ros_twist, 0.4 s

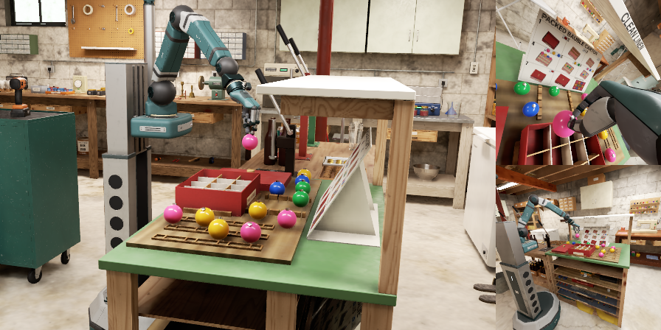R 512 -402 1080, 3 -2 -100, 73 -68 3, 1, tips 15 35 124, 16 58 125, 6 44 66. Base. Camera 800 -2043 1308, -17 96 -20, 98 18 3

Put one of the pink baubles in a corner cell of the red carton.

twist: {linear: {x: -0.016, y: 0.021, z: -0.223}, angular: {x: 0.00, y: -0.01, z: 0.01}}
gripper: {position: 0.000}
thumb: {thumb_x: 0.000, thumb_y: 0.000, thumb_z: 0.000}
index: {index_x: 0.000, index_y: 0.000, index_z: 0.000}
middle: {middle_x: 0.000, middle_y: 0.000, middle_z: 0.000}
cmd_vel: {linear: {x: 0.000, y: 0.000}, angular: {z: 0.000}}
